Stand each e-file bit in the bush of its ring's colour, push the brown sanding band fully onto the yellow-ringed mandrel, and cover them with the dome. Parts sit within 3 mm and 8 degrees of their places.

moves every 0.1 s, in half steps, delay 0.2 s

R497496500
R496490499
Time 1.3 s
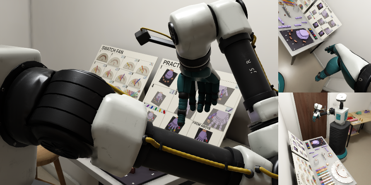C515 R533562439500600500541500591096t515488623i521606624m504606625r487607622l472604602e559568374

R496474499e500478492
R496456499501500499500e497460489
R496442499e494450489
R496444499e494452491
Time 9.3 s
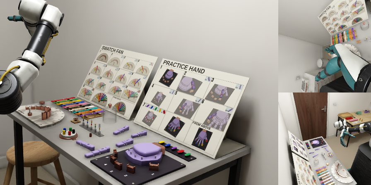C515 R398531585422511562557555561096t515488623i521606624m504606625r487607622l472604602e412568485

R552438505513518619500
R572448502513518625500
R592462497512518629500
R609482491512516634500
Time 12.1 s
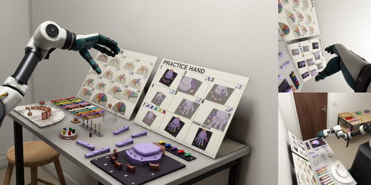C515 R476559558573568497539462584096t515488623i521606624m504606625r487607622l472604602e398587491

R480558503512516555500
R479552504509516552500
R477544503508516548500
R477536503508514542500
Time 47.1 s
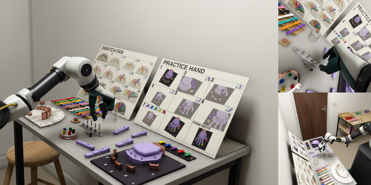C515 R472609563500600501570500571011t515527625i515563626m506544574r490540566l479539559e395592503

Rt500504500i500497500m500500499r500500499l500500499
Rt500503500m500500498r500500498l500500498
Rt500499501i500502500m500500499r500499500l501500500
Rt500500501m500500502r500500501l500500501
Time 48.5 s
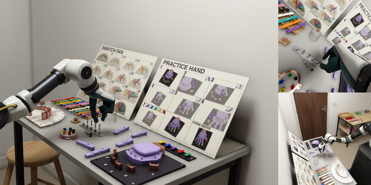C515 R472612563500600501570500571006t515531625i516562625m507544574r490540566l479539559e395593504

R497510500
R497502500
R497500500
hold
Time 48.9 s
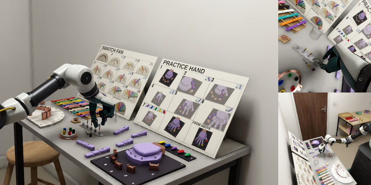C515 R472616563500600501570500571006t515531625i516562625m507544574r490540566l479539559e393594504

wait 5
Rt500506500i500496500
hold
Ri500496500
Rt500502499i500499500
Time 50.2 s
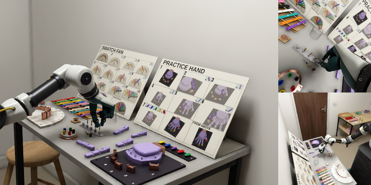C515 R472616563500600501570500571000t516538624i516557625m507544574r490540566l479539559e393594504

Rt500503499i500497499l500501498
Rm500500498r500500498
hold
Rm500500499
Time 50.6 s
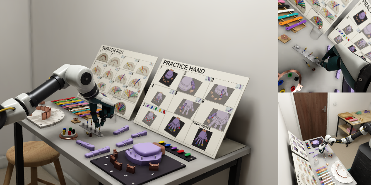C515 R472616563500600501570500571000t515538624i516557625m507544572r490540564l478540558e393594504

Rl500500499
Rr500501499
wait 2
R499496501
R497494503
R497490503
R496484501
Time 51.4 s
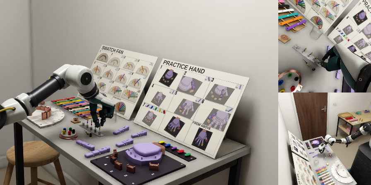C515 R472616563500600501570500571000t515538624i516556625m507544571r490541562l478540556e393594504

R497476500
R497470500
R490464498
R479462496
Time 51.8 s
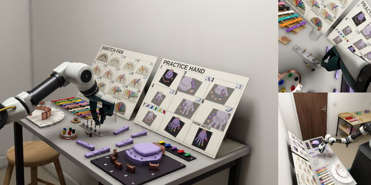C515 R472614564500600501570500571000t515538624i516556625m507544571r490541562l478540556e393594504

R452470488
R425482481
R408492478
R405494478
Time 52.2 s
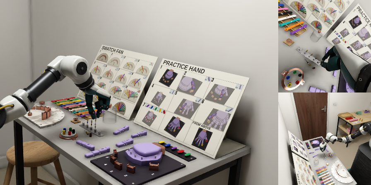C515 R466608562500600500570500571000t515538624i516556625m507544571r490541562l478540556e394593501

R412496479499500501500
R422498481
R435498485
R446500488
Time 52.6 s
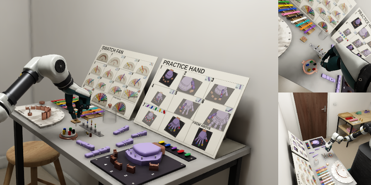C515 R449607558500600500571500571000t515538624i516556625m507544571r490541562l478540556e385594488

R465504493
R479506496
R489504500
hold
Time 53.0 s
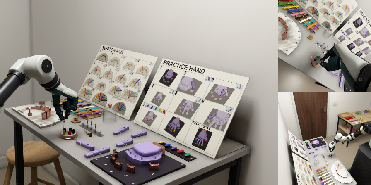C515 R440608555500600500571500571000t515538624i516556625m507544571r490541562l478540556e380594480

hold
hold
hold
R499498501499500499500
R500498503
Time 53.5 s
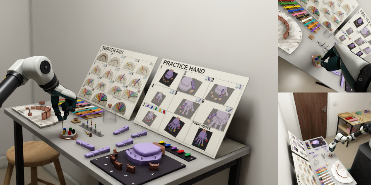C515 R439609555500600500570500571000t515538624i516556625m507544571r490541562l478540556e379594480

hold
R500498503
Rt501503499m500500499
hold
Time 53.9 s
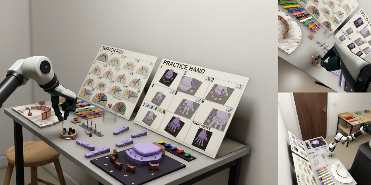C515 R439609555500600499570500571000t515538624i516556625m507544571r490541562l478540556e378595481

hold
hold
hold
hold
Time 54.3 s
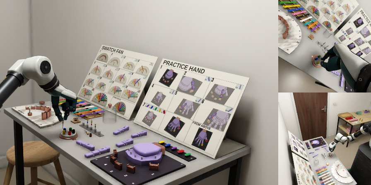C515 R439609555500600499570500571000t516538624i516557625m507544570r490541562l478540556e378595481

R500500503
R504502501
R506504503
R504504501
R500506503
R499506501
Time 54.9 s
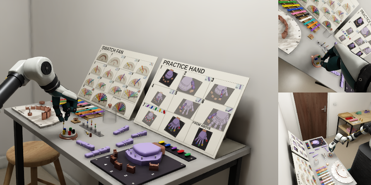C515 R440610555500600499570500571000t516538624i516557625m507544570r490541562l478540556e379595481

R499508501
R499510501
R499510501
R497510500
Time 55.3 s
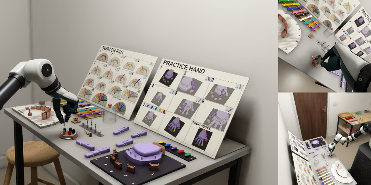C515 R440611555500600499570500571000t516538624i516557625m507544570r490541562l478540556e378595481

R497508500
hold
hold
hold
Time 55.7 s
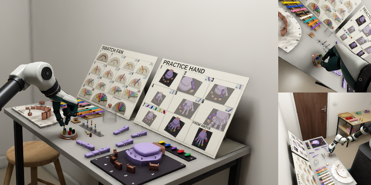C515 R440614555500600499570500571000t516538624i516557625m507544570r490541562l478540556e376596481

Rt500501500i500498500
Ri500499500
Rt500498500i500501500
Rt500497500i499504500
Rt500496500i499505500
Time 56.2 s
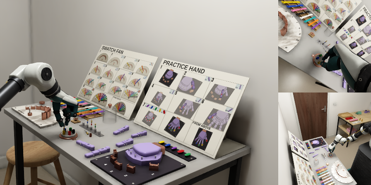C515 R440614555500600499570500571000t516538624i516557626m507544570r490541562l478540556e376596482

Rt500496500i500504500m500500501
Rt500497500i500502500m500500502r500500502l500500501
Rt500498500l500500502
R499492504m499500502l501499503
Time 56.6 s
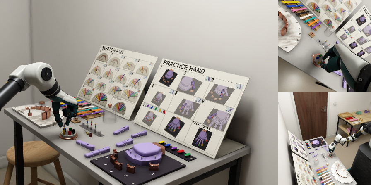C515 R440614555500600499570500571004t515534624i516561625m507544571r490541562l478540556e376596482

R501476507t500499500r500500502
R510466516m500500502
R528468540r500499501
R546480564
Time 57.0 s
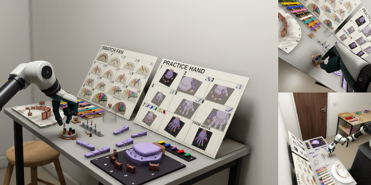C515 R441612556500600500570500571005t515532624i516561625m506544573r490541565l479539559e376596482

R557490584
R560496590
R556502583
R545512565
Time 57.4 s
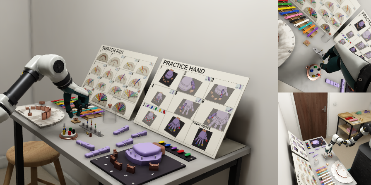C515 R450609568500600500570501571005t515532624i516561626m507544574r490540566l479539559e381601503

R528528540
R513538518
R503536506501500499500
R499526501
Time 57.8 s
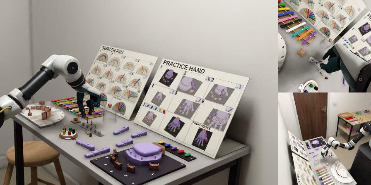C515 R458613579499600499570501571005t515532624i516561626m507544574r490540566l479539559e383600523

hold
R497502500
hold
hold
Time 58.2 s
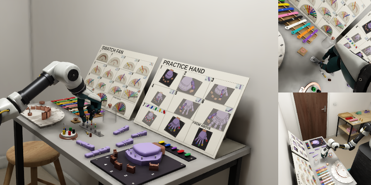C515 R459618580500600500570500571005t515532624i516561626m507544574r490540566l479539559e381601523

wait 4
R496494499
hold
R497496500
hold
hold
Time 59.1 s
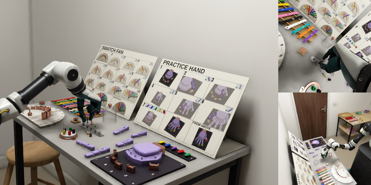C515 R458617579500600500570500571005t515532624i516561626m507544574r490540566l479539559e381601522

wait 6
Rt500504500i501495500
hold
Rt499504500i500495500
Rt500501500i500499500
Rt500502499i500497499m500500499r500500499l500500499
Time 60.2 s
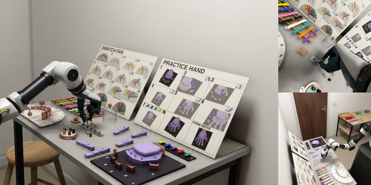C515 R458618580500600500570500571001t515534624i516558626m507544574r490540566l479539559e381601523

Rt500502500i500499500m499500500r500500501l500500501
Ri500497499m500500499r500500499l500500499
Rt500501500m500500498
Rt500502499i500497499r500500498l500500498
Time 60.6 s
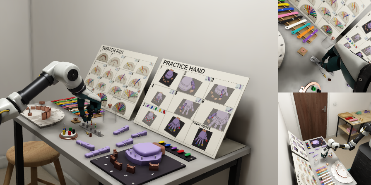C515 R458618580500600500570500571000t515537624i516555625m506544573r490540565l479539559e381601523

Rm500500498r500501498l500501498
hold
hold
Rr500500499
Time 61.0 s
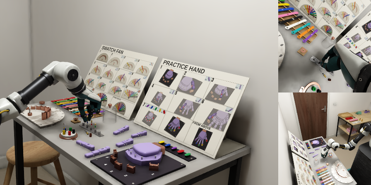C515 R458618580500600500570500571000t515537624i516554625m506544572r490540564l479539558e381601523

R496494501m500500499
R496490501
R497484500
R497478500
R496470499
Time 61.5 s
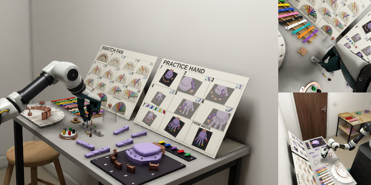C515 R458617580500600500570500571000t515537624i516554625m506544570r490541562l479540557e381601523

R490462493
R480460483
R459470464
R441482446
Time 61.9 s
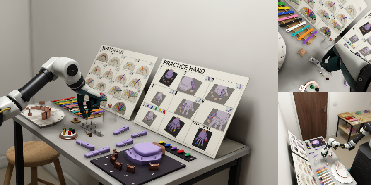C515 R458612579500600500570500571000t515537624i516554625m506544570r490541562l479540557e382600523

R433492437
R435496440
R445498450
R455500460
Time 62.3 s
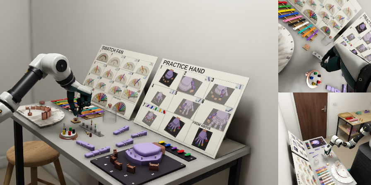C515 R448609570500600500570500571000t515537624i516554625m506544570r490541562l479540557e379602511

R468504473
R479508484
R490504493
R496500499
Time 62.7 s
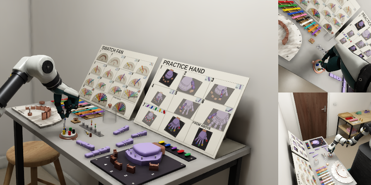C515 R439609561500600500570500571000t515537624i516554625m506544570r490541562l479540557e375602496

hold
hold
hold
hold
R500498503
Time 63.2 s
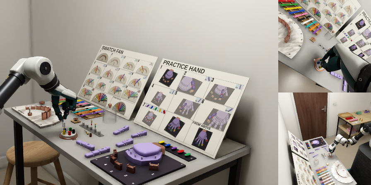C515 R438610560500600500570500571000t515537624i516554625m506544570r490541562l479540557e374602493

hold
hold
R497498503
hold
hold
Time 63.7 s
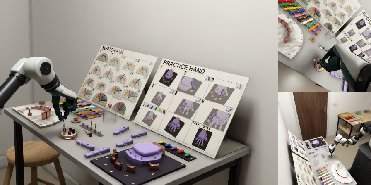C515 R439610561500600500570500571000t515537624i516554625m506544570r490541562l479540557e374602494

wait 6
R501498501
R504500501
R508500500
R507502501
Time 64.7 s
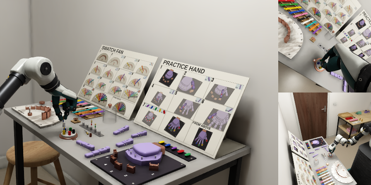C515 R439611561500600500570500571000t515537624i516554625m506544570r490541562l479540557e374602494

R504504501
R500506503
R499506501
R496508501
